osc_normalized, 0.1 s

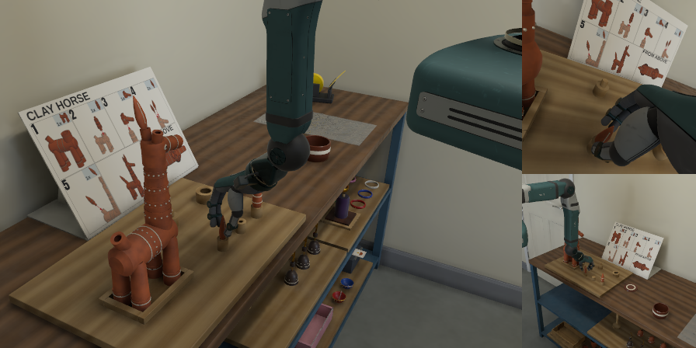R 532 137 78, 2 25 -97, 100 -9 0, 28, tips 15 26 124, 21 68 125, 4 68 125. Base. Camera -148 679 648, 64 -61 -46, -67 -74 4

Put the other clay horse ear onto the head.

[0.000, 0.000, 0.000, 0.000, 0.000, 0.000, 0.46, 0.000, 0.013, 0.000, 0.000, -0.013, 0.000, 0.000, -0.016, 0.000, 0.000, 0.000, 0.000]
